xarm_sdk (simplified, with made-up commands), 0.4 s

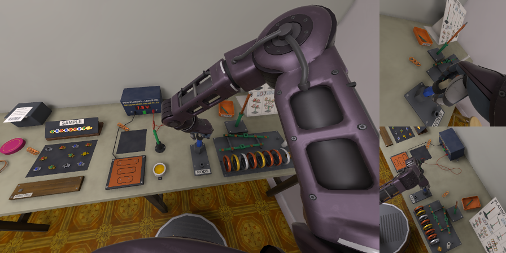R 437 9 126, 0 0 -100, 51 -86 0, 34, tips 13 15 104, 20 62 105, 6 63 105, -8 34 53, -18 33 47. Base. Head 7 51. Camera 127 10 561, 63 8 -78, 13 -99 0
arm.set_servo_cartesian([436.5, 8.7, 125.5, 179.9, 0.3, 30.8])
arm.set_gripper_position(362)
arm.move_thumb(13.1, 15.3, 104.5)
arm.move_index(20.1, 61.7, 105.2)
arm.move_middle(5.7, 62.9, 105.2)
arm.move_ring(-8.1, 33.7, 52.6)
arm.move_little(-18.0, 32.9, 47.0)
base.move(0.0, 0.0, 0.0)
head.move(7.4, 50.8)

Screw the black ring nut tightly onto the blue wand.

arm.set_servo_cartesian([436.2, 9.4, 125.4, 180.2, -0.1, 85.7])
arm.set_gripper_position(361)
arm.move_thumb(13.0, 15.9, 104.5)
arm.move_index(19.8, 62.8, 105.2)
arm.move_middle(5.9, 62.6, 104.9)
arm.move_ring(-8.1, 33.7, 54.6)
arm.move_little(-17.9, 32.9, 49.5)
base.move(-0.1, 0.1, 0.0)
